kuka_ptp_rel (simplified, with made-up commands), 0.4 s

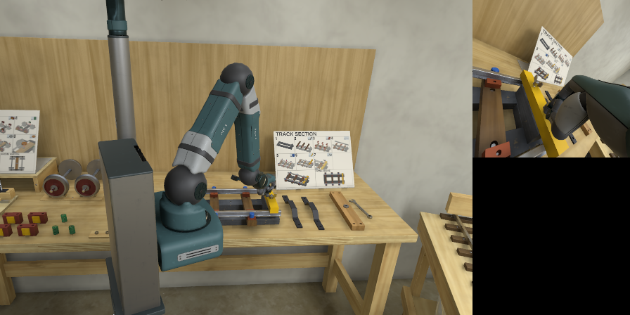R joints -29 34 135 -46 6, 487 259 125, 26 21 -94, 86 39 32, 0, tips 21 44 80, 17 49 125, 6 44 75. Torso joints 703. Base. Camera -187 -799 781, 41 83 -37, 90 -43 4

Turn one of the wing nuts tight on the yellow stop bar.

PTP_REL {A1 1.19, A2 1.85, A3 -5.62, A4 3.84, A5 -0.06}
SET_index({index_x 0.0, index_y -1.0, index_z -1.0})
